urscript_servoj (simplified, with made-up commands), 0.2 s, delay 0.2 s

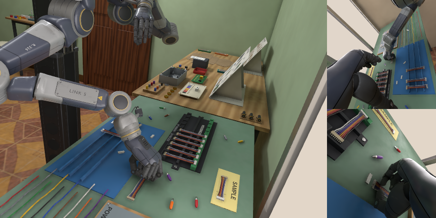R joints 99 62 -123 113 13 -55 51, 382 -374 -1, -3 -20 -98, 98 -18 1, 3, tips 18 33 107, 19 58 108, 6 45 63, -10 43 56, -22 42 51. L joints 40 76 -43 144 97 -82 25, 223 19 319, 6 -25 -97, -23 94 -26, 96, tips 15 12 123, 21 -106 124, 4 -106 125, -13 -107 122, -28 -104 102. Torso joints 582. Base. Camera 474 -884 490, -11 89 -44, 98 18 12
right: servoj([1.7330, 1.0898, -2.1508, 1.9682, 0.2188, -0.9556, 0.8852])
right: rq_move(246)
right: set_thumb([0.018, 0.033, 0.107])
right: set_index([0.019, 0.058, 0.108])
right: set_middle([0.006, 0.045, 0.063])
right: set_ring([-0.010, 0.043, 0.056])
right: set_little([-0.022, 0.042, 0.051])
left: servoj([0.7053, 1.3182, -0.7561, 2.5074, 1.6946, -1.4282, 0.4364])
left: rq_move(0)
left: set_thumb([0.015, 0.012, 0.123])
left: set_index([0.021, -0.106, 0.124])
left: set_middle([0.004, -0.106, 0.125])
left: set_ring([-0.013, -0.107, 0.122])
left: set_little([-0.028, -0.104, 0.102])
set_torso([0.582])
set_base([0.000, 0.000, 0.0000])

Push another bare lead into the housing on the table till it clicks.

right: servoj([1.7102, 1.0803, -2.1499, 1.9656, 0.2164, -0.9574, 0.8773])
right: rq_move(255)
right: set_thumb([0.018, 0.038, 0.104])
right: set_index([0.019, 0.054, 0.106])
right: set_little([-0.021, 0.042, 0.051])
set_base([0.000, 0.000, 0.0002])
